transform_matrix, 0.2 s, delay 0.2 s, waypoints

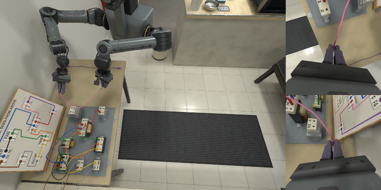R 669 -176 153, 72 13 -68, 45 -83 32, 10. L 516 86 198, 18 -14 -97, -7 -99 13, 10. Base. Camera 817 518 986, -39 -20 -90, -44 90 -1
right matrix: 0.524 0.447 0.725 0.669 0.537 -0.834 0.125 -0.176 0.661 0.324 -0.677 0.153; gripper: 0.010
left matrix: 0.982 -0.070 0.178 0.516 -0.044 -0.988 -0.145 0.086 0.186 0.134 -0.973 0.198; gripper: 0.010
base: 0.000 0.000 0.000

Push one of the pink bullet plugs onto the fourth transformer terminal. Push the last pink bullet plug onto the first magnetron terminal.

right matrix: 0.512 0.397 0.761 0.673 0.412 -0.892 0.188 -0.151 0.754 0.217 -0.620 0.155; gripper: 0.000
left matrix: 0.971 0.009 0.237 0.530 0.050 -0.984 -0.169 0.090 0.232 0.176 -0.957 0.209; gripper: 0.000
